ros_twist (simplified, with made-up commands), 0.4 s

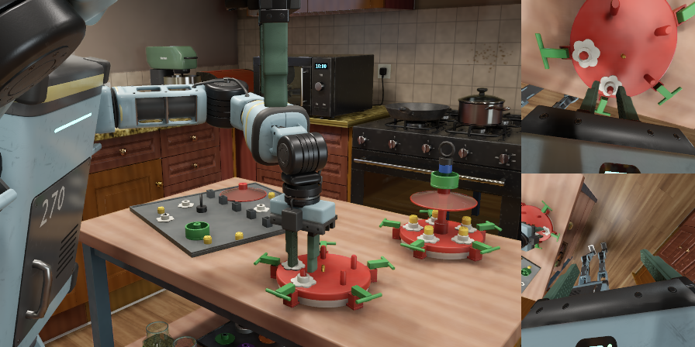R 422 -266 425, 0 0 -100, 0 -100 0, 110. L 489 87 71, 1 1 -100, 80 -60 0, 31. Base. Camera 399 -795 473, 2 97 -25, 100 -2 -2

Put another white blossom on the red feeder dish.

right_twist: {linear: {x: 0.000, y: 0.000, z: 0.000}, angular: {x: 0.00, y: 0.00, z: 0.00}}
right_gripper: {position: 0.110}
left_twist: {linear: {x: -0.027, y: 0.193, z: 0.032}, angular: {x: 0.00, y: 0.00, z: 0.03}}
left_gripper: {position: 0.031}
cmd_vel: {linear: {x: 0.000, y: 0.000}, angular: {z: 0.000}}
